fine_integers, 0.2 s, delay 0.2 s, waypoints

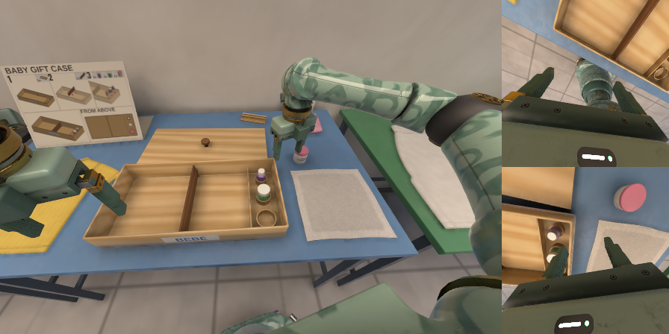R 512 -251 127, -1 0 -100, 12 -99 -1, 68. L 380 198 232, 1 0 -100, -1 -100 0, 110. Base. Head -18 48. Camera 173 -24 495, 64 -21 -74, -31 -95 0
51239,-25130,12734,-31303,-1954,172,6781,38048,19823,23239,31414,-129,121,11000,0,0,0,-3130,8369

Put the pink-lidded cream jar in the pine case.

55523,-31948,12056,-30784,-6013,112,7710,37986,19811,23272,31418,6,-8,11000,-31,52,-10,-3187,8382
